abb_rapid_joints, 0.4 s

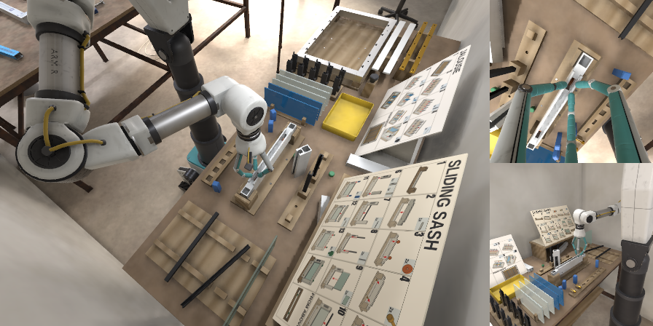R joints 45 56 -76 126 53 -84 -109, 430 -219 911, 5 -1 -100, -100 4 -5, 21, tips 0 -17 199, 14 8 199, -14 8 199. Torso joints 528. Base. Camera 626 -524 1590, -31 40 -86, 86 51 -7
MoveAbsJ [44.9,56.3,-76.3,125.6,52.9,-83.6,-109.2], vmax, fine, tool0;
g_MoveTo 20.5;
Set_thumb [0.0,-17.0,199.2];
Set_index [14.3,8.3,199.2];
Set_middle [-14.3,8.3,199.4];
Set_torso [528.3];
Set_base [0.0,0.0,0.0];

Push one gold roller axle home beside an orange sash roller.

MoveAbsJ [50.6,57.2,-83.2,125.6,54.0,-80.6,-107.3], vmax, fine, tool0;
g_MoveTo 21.0;
Set_thumb [0.0,-17.2,199.1];
Set_index [14.1,8.4,199.3];
Set_middle [-14.1,8.4,199.5];
Set_base [-0.1,0.1,0.0];
